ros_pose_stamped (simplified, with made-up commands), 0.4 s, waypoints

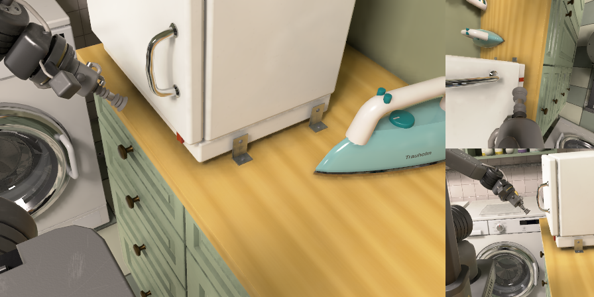R 260 -243 1025, -31 -67 -67, -31 74 -60, 40. Camera -277 -56 1457, 61 -41 -68, -53 -84 3
pose: {position: {x: 0.2604, y: -0.2433, z: 1.0251}, orientation: {x: 0.092, y: -0.910, z: 0.350, w: 0.204}}
gripper: {position: 0.0400}

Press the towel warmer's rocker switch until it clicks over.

pose: {position: {x: 0.2804, y: -0.2801, z: 0.9417}, orientation: {x: 0.093, y: -0.889, z: 0.399, w: 0.203}}
